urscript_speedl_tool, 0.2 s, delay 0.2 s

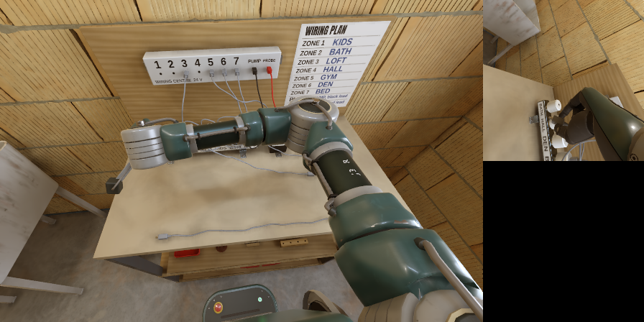R -255 404 361, 6 89 46, -81 -23 54, 4, tips 16 31 124, 16 56 126, 7 45 64, -10 42 58, -22 41 52. Base. Head -9 52. Camera 583, 0 79 61, 100 0 0

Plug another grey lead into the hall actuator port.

speedl(in_tool([-0.079, 0.054, 0.021, -0.08, -0.54, -0.47]), a=5)
rq_move(255)
set_thumb([0.000, 0.000, 0.000])
set_index([0.000, 0.000, 0.000])
set_middle([0.000, 0.000, 0.000])
set_ring([0.000, 0.000, 0.000])
set_little([0.000, 0.000, 0.000])
set_base([0.000, 0.000, 0.00])
set_head([0.00, 0.00])
